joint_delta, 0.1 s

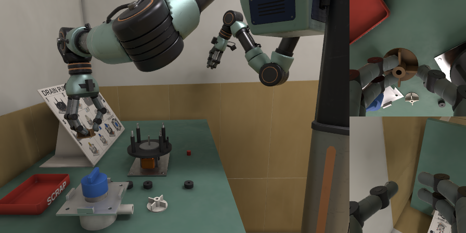R joints 13 -3 132 -3 -112 -146, 506 -232 312, 54 0 -84, -68 58 -44, 24, tips 0 -21 145, 12 20 146, -12 20 146. L joints 0 55 98 54 -101 102, 395 495 166, -11 3 -99, 9 -99 -4, 22, tips 0 21 145, 12 -18 146, -12 -18 147. Torso joints 823. Base. Camera -220 773 349, 68 -69 -24, -72 -70 -3

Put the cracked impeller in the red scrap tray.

Rt500499500i500500500m500500500 L524495387479558539485t500489496i500510497m500510497 B500500500
